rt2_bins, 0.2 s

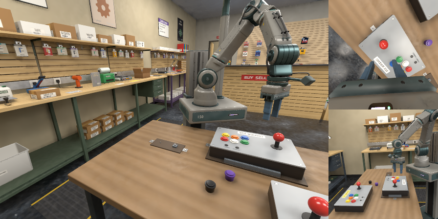R 434 122 180, 1 1 -100, 39 -92 0, 52. Base. Camera 929 -352 391, -95 10 -31, 11 99 -2

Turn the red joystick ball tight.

1 128 128 128 128 128 128 135 128 128 128
